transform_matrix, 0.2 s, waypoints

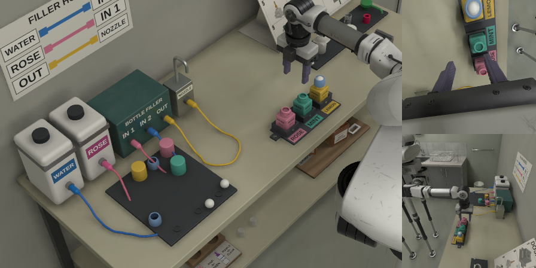R 616 -471 152, 0 0 -100, -97 24 0, 55. Base. Camera 32 884 1426, 40 -58 -72, -86 -51 -7
matrix: -0.243 -0.970 0.002 0.616 -0.970 0.243 0.000 -0.471 0.000 -0.002 -1.000 0.152; gripper: 0.055
base: 0.000 0.000 0.000

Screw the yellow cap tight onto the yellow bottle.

matrix: -0.242 -0.970 0.001 0.646 -0.970 0.242 0.002 -0.424 -0.002 0.000 -1.000 0.151
